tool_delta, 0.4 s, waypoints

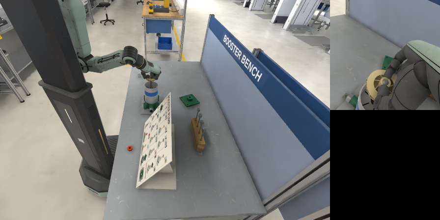R -62 568 910, -6 95 31, 95 -4 32, 7, tips 24 37 127, 25 72 130, 8 54 76, -14 51 67. Base. Camera 808, 3 68 73, 100 -4 0

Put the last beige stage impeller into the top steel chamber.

R485499550501500500493t499510497i502489496m500500500r500500500 B500500500
